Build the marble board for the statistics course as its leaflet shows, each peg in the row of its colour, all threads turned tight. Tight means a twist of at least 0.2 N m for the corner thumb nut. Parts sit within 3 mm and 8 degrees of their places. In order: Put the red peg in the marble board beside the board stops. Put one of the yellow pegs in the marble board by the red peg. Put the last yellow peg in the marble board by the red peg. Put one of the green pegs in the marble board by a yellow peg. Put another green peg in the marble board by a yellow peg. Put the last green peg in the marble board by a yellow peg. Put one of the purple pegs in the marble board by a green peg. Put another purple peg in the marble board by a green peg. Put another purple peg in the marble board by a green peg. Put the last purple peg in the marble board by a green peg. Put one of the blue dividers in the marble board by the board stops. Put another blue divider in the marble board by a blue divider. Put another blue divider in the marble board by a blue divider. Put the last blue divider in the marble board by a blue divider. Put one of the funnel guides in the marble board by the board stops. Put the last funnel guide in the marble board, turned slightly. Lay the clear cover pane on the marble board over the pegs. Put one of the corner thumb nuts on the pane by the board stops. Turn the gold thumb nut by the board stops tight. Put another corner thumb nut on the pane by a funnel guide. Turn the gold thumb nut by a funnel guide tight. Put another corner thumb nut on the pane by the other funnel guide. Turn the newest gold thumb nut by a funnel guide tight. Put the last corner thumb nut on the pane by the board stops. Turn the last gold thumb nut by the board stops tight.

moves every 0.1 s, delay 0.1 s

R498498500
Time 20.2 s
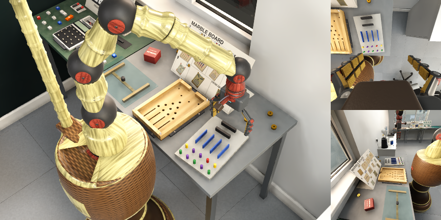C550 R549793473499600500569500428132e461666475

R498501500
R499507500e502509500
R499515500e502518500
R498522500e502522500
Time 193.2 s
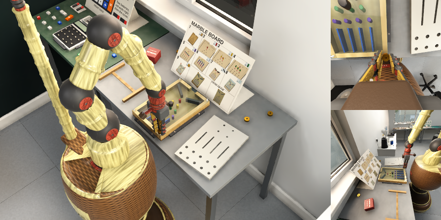C550 R480858518500600500564500424022e447693490

R500503500
R500504499
R500504498
R500505498
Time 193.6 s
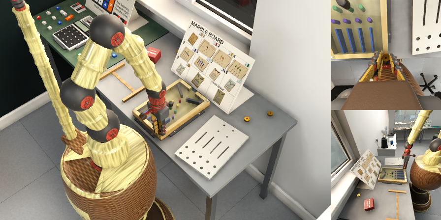C550 R480860518500600500565500424022e448694492

R500503499
hold
R500503499
hold
hold
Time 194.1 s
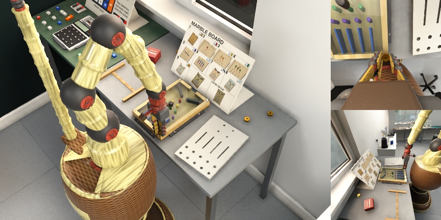C550 R480860518500600500564500424022e449695492

R500503499500523500500
R500502499500546500500
R499502499500555500500
R499502499501556500500
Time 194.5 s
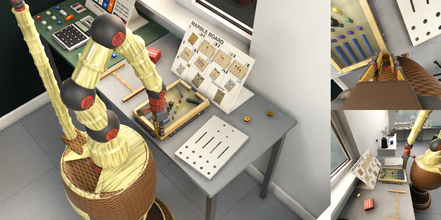C550 R480860518500600500515500401022e449695492

R499502499501555500500
R499501500500555500500
R499501500501555500500
R499501500501556500500
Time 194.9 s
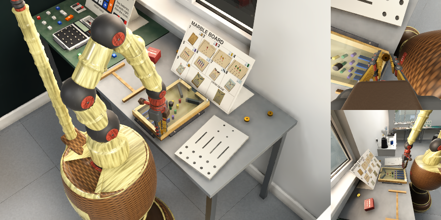C550 R480860518500600500438500422022e449694492

R499500500501556500500
R500500500501555500500
R500500501501555500500
R500500501501556500500
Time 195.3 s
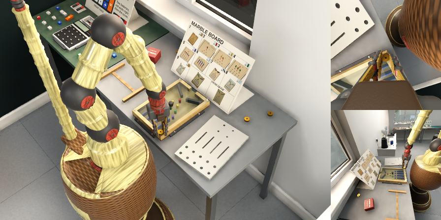C550 R479860518500600499401500483022e449694492

R500499501501556500500
R501499501501552500500
R501499501501532500500
hold
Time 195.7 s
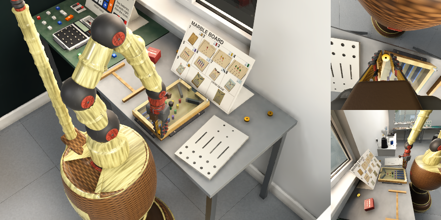C550 R479860518500600500417500556022e450694493

R501499500501502500500
hold
R500499499500500500500
hold
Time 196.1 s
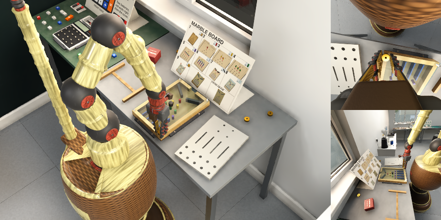C550 R479860518500600499420500560022e449694493

hold
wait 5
R500499499500500500510
hold
R501499500501500500500
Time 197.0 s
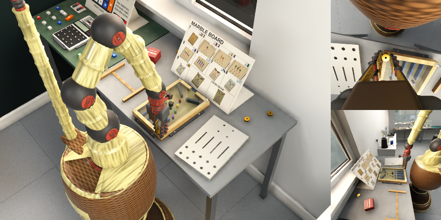C550 R479860518500600499420500560022e449694493

hold
hold
R500499499500499500500
R500499499500494500500
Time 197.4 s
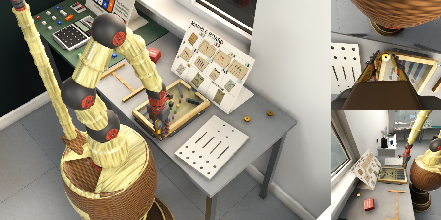C550 R479860518500600500420500559033e450694493

R500499499500474500500
R499499499500453500500
R499498499500443499500
R500498499500441499500
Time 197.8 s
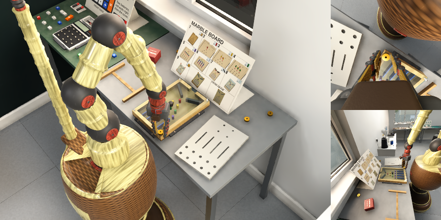C550 R479860518500600500401500514033e450694493

R500499499500441500500
R500499498500441500500
R500499499500442500500
R500499499500442500500
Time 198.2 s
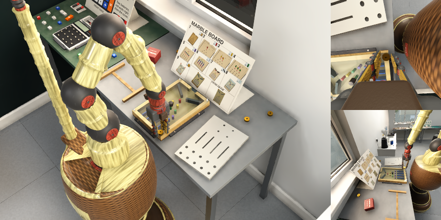C550 R479860518500600500435500424033e449694492

R500499499499441500500
R500499499499441500500
R500498499500441500500
R500498499500441500500
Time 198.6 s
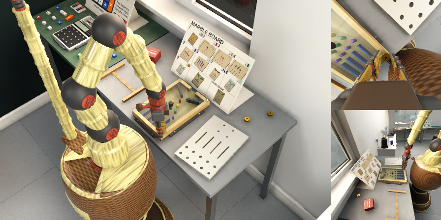C550 R479860518500600500519500402033e450694493

R500499498500441500500
R500499499500441500500
R500499499500441500500
R500499499500441500500
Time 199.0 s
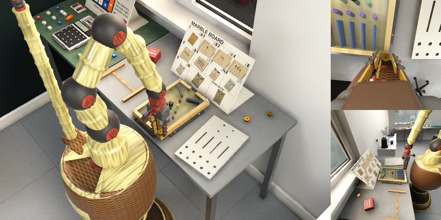C550 R479860518500600500583500444033e450694493

R500499499500442500500
R500498499500441499500
R499498499500441499500
R499499499500441500500
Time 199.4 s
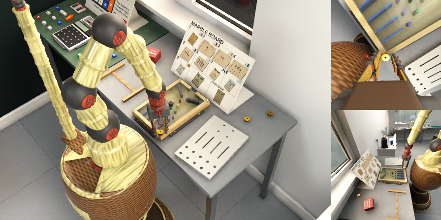C550 R479860518500600500596500529033e450694493

R500499499500441500500
R501499499500441500500
R500499499500442500500
R499499499500442500500
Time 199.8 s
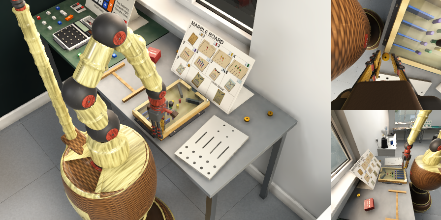C550 R480860518500600500537500593033e450694493

R499498499500441499500
R500498499500445499500
R500499498500466500500
R500499499500488500500
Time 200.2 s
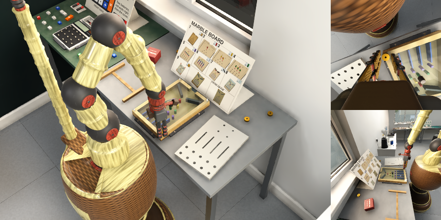C550 R479860518500600500458500591033e450694493

hold
hold
R500499498500501500486
hold
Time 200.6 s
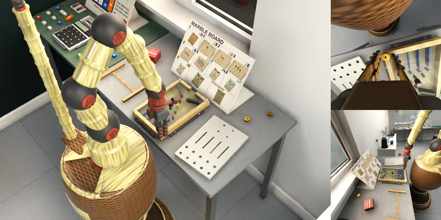C550 R479860518500600500454500589033e450694493

hold
hold
R500498499500501500500
R500498499500506500500
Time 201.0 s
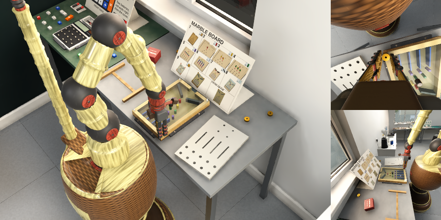C550 R479860518500600500454500589024e450694493

R500498498501526500500
R500498498501547500492
R500498499500557501500
R500498499500559501500
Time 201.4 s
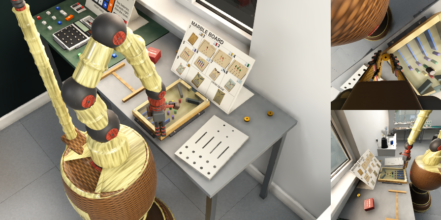C550 R479860518500600500501500600023e450694493

R500498499500559500500
R500498499500559500500
R499498499501559500500
R499498499501559500500
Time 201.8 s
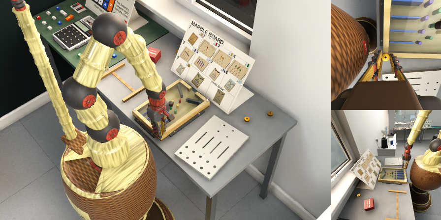C550 R479860518500600500585500552023e450694493

R499498499501559500500
R500498499501559500500
R500498500501559500500
R500499500500559500500
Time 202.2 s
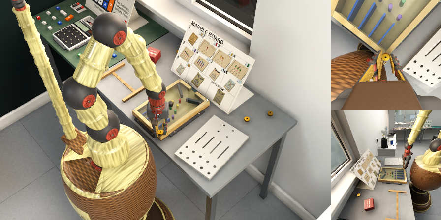C550 R479860518500600500597500477023e450694493

R500499500501559500500
R500499500501559500500
R500499500501559500500
R500499500501559500500
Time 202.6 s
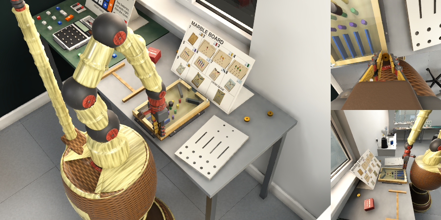C550 R479860518500600499543499410023e450694493

R501499500501559500500
R501499500501559500500
R501499500501559500500
R501499500501559500500
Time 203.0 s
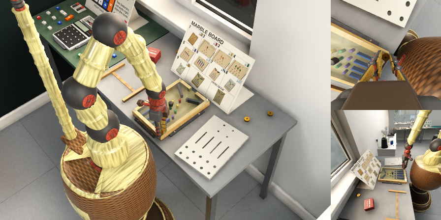C550 R479860518500600499456499410023e450694494

R501499500501559499500
R501499499501559499500
R501499499501559500500
R501499499500559499500e498502499
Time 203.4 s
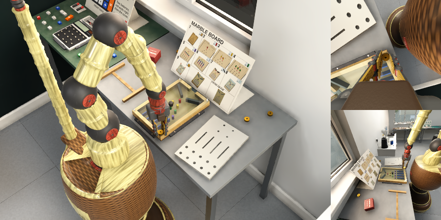C550 R479861518499600500402499478023e451694494

R501499499500559499500
R501499499501555500500
R501499499501534500500
R500499499500512499500
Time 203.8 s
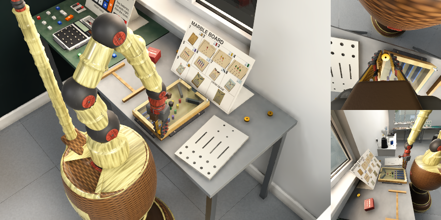C550 R479861518500600500418500557023e450695493

hold
hold
R501499499500499500510
hold
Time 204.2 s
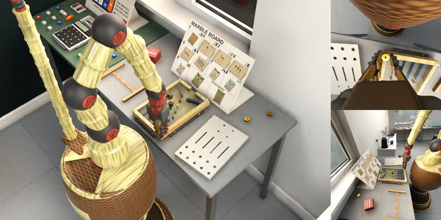C550 R479861518500600500420500560023e450694493

hold
hold
R500499498500499500500
R499499498500494500500
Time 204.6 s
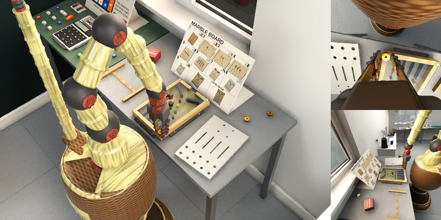C550 R480861518500600500420500559033e450695493

R499498498500474500500
R499498499500452500500
R500499499500443500500
R500499499500441500500
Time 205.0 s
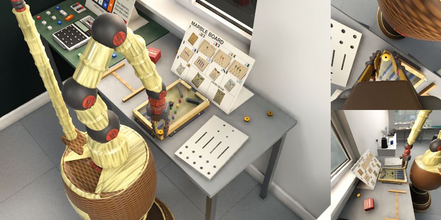C550 R479861518500600500400500503033e450695493

R500499499500441500500
R500499499500441500500
R500499499500441500500
R500498499500441500500
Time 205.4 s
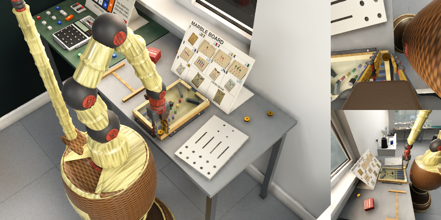C550 R479861518500600500435500424033e450695493

R499498499500441500500
R499499498500441500500
R500499498500441500500
R500499499500441500500
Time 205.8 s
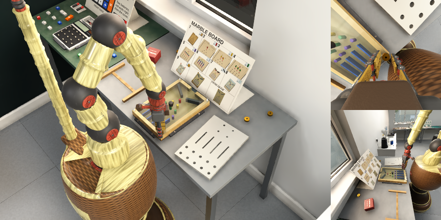C550 R479861518500600500508500400033e450694493

R500499499500441500500
R500499499500441500500
R500498499500441500500
R500498499500441499500
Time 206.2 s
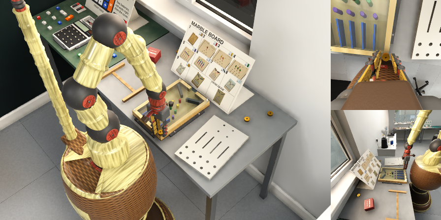C550 R479860518500600500589500454033e450694493

R500499499500441499500
R500499499500441500500
R500499499500441500500
R500499499500441500500
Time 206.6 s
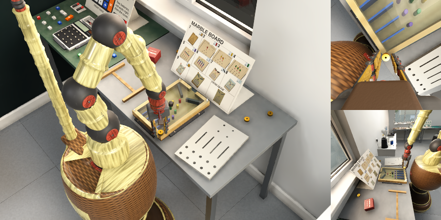C550 R479861518500600500591500541033e450694493

R500499499500441500500
R500498499500441500500
R499499499500441499500
R500499499500441499500
